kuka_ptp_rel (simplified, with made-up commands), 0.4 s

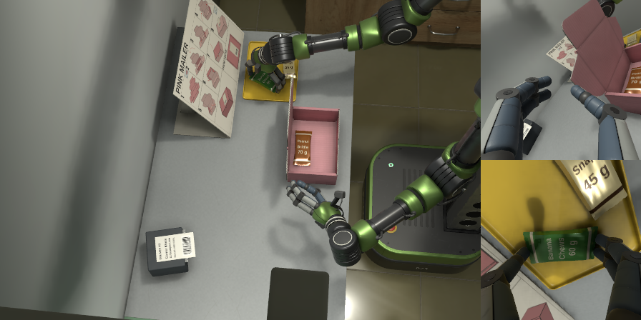R joints -9 25 56 -29 -51 -131, 659 -168 19, 0 0 -100, -89 46 1, 98, tips 0 -57 145, 12 59 146, -12 58 146. L joints 40 3 90 61 -110 -46, 523 292 207, 75 -66 -2, -47 -52 -71, 29, tips 0 24 145, 12 -23 147, -12 -22 146. Torso joints 697. Base. Camera 518 962 1831, 10 -41 -91, -99 -10 -6

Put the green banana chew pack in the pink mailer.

R: PTP_REL {A1 0.05, A2 -5.02, A3 13.25, A4 1.12, A5 -3.59, A6 -2.62}
R: GRIP(83.0)
L: PTP_REL {A1 0.20, A2 -0.23, A3 0.36, A4 0.07, A5 -0.19, A6 -0.06}
L: GRIP(29.7)
